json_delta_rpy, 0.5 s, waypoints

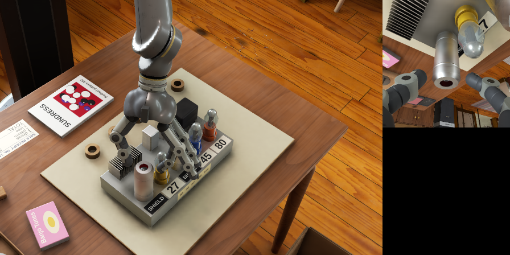R 753 -108 176, 30 -31 -90, 74 68 1, 56, tips 0 -40 176, 30 113 166, 0 39 178, -30 115 165. Camera 1353 -515 1131, -49 44 -75, 60 79 7

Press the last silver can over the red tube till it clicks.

{"arm": {"position": {"x": -21.4, "y": 22.1, "z": 85.9}, "rotation": {"roll": 0.0, "pitch": 0.1, "yaw": 0.0}, "grip": 0.42, "thumb": {"thumb_x": 0.0, "thumb_y": -4.4, "thumb_z": 0.4}, "index": {"index_x": 0.0, "index_y": 11.0, "index_z": -9.0}, "middle": {"middle_x": 0.0, "middle_y": 3.7, "middle_z": 0.9}, "ring": {"ring_x": 0.0, "ring_y": 10.1, "ring_z": -7.6}}}
